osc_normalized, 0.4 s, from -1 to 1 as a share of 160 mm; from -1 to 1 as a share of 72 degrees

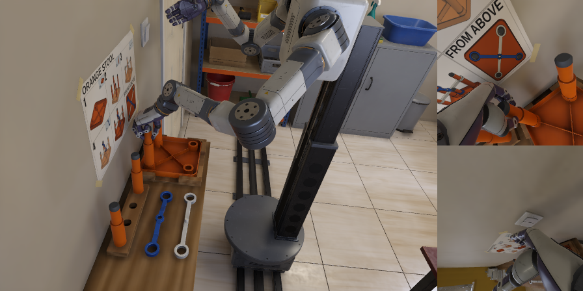R 505 -66 545, -3 99 14, 90 8 -43, 96, tips 15 -12 123, 21 106 124, 4 106 125, -13 107 122, -28 104 102. L 577 224 175, 0 1 -100, -100 7 0, 19, tips 16 -30 124, 24 -64 125, 5 -64 124, -10 -40 60, -21 -40 54. Base. Camera 347 1073 839, -2 -78 -62, -99 -5 10

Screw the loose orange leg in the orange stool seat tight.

[0.000, 0.000, 0.000, 0.000, 0.000, 0.000, -1.00, 0.000, 0.000, 0.000, 0.000, 0.000, 0.000, 0.000, 0.000, 0.000, 0.000, 0.000, 0.000, 0.000, 0.000, 0.000, 0.000, 0.000, 0.000, 0.001, 0.003, -0.017, 0.91, -0.007, 0.040, 0.012, 0.000, -0.016, 0.003, 0.006, -0.013, 0.008, 0.000, -0.005, -0.011, -0.002, -0.005, -0.007, 0.000, 0.000, 0.000]
